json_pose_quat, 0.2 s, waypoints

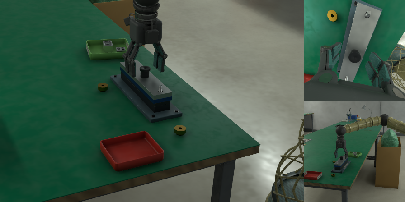R 791 -9 97, -1 1 -100, -97 -24 1, 79. Base. Camera 1086 1313 716, -21 -86 -47, -98 21 4
{"arm": {"position": [0.791, -0.009, 0.097], "rotation": [0.001, 0.786, -0.618, -0.005], "gripper": 0.079}, "base": [0.000, 0.000, 0.000]}

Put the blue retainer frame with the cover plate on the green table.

{"arm": {"position": [0.790, -0.009, 0.072], "rotation": [-0.001, 0.786, -0.618, -0.001]}}
